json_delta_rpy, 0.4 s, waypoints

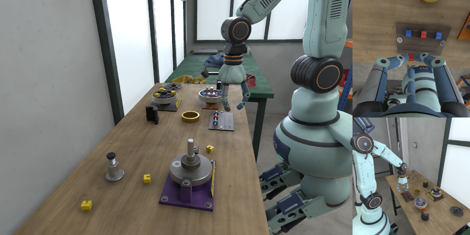R 265 45 80, 0 1 -100, -60 -80 -1, 27, tips 0 -15 147, 13 8 147, -30 17 147. Base. Camera 432 759 388, 3 -90 -44, -100 -2 -3

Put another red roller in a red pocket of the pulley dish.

{"arm": {"position": {"x": 10.6, "y": -85.6, "z": 38.1}, "rotation": {"roll": 0.3, "pitch": -0.2, "yaw": 30.0}, "grip": 0.09, "thumb": {"thumb_x": 0.0, "thumb_y": 2.7, "thumb_z": -1.2}, "index": {"index_x": -3.0, "index_y": -3.3, "index_z": -1.5}, "middle": {"middle_x": -0.4, "middle_y": 0.8, "middle_z": 0.1}}}
